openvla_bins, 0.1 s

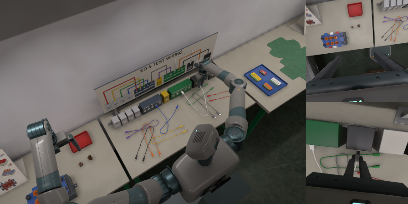R 412 -141 1854, 4 58 81, 87 -42 26, 16. L -426 259 1024, 4 57 82, 85 -45 28, 128. Base. Camera 1513, -4 -57 -82

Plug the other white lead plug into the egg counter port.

128 128 128 128 127 128 1 128 128 128 128 128 128 255 128 128 128
